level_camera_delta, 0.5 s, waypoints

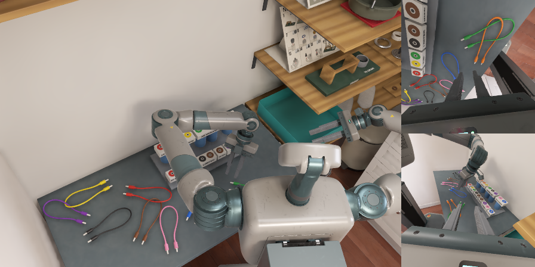R 514 1233 976, -86 50 -5, -6 0 100, 39. L 183 1383 888, -20 91 -37, 88 1 -47, 29. Base. Camera 1559, 3 78 62, 100 -3 0

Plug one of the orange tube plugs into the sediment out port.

R500500500 L516577433477535516500 B500500500
